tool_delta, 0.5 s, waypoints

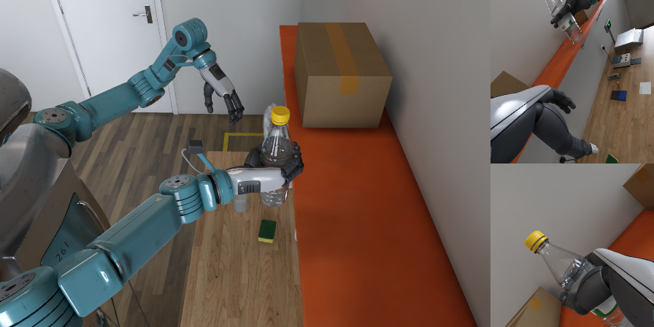R 74 471 551, 49 -5 87, 87 4 -49, 18, tips 15 28 122, 21 62 123, 4 60 122. L -68 607 846, 0 100 0, -80 1 61, 68, tips 15 -5 125, 24 -89 125, 7 -89 125. Camera 1324, 0 68 73, 100 1 0

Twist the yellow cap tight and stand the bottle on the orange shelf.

R498589538500500500485t503513497i500489497m500500500 L499500500500500500501t500500500i500500500m500500500
